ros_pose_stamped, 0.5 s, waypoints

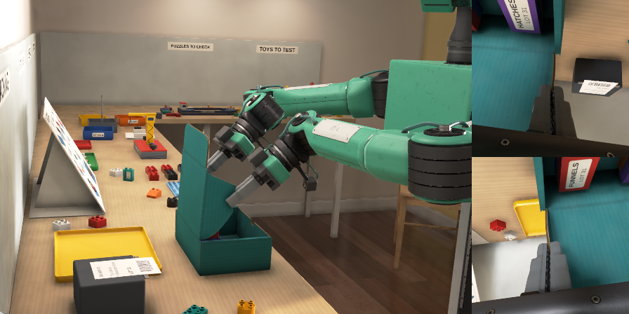R 620 -154 164, 73 10 -68, -14 99 0, 2. L 617 67 160, 74 -10 -67, 14 99 1, 2. Base. Camera 959 1169 495, -29 -93 -21, -96 29 4
right_pose: {position: {x: 0.6195, y: -0.1541, z: 0.1639}, orientation: {x: -0.067, y: 0.913, z: 0.027, w: 0.402}}
right_gripper: {position: 0.0021}
left_pose: {position: {x: 0.6166, y: 0.0673, z: 0.1603}, orientation: {x: 0.067, y: 0.911, z: -0.025, w: 0.407}}
left_gripper: {position: 0.0024}
base: {forward: 0.0000, left: 0.0000, turn_left: 0.000}

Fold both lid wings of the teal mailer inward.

right_pose: {position: {x: 0.5937, y: -0.1417, z: 0.1369}, orientation: {x: 0.030, y: 0.836, z: -0.006, w: 0.548}}
right_gripper: {position: 0.0005}
left_pose: {position: {x: 0.5898, y: 0.0540, z: 0.1314}, orientation: {x: -0.026, y: 0.833, z: 0.008, w: 0.553}}
left_gripper: {position: 0.0000}
base: {forward: 0.0001, left: 0.0000, turn_left: 0.000}
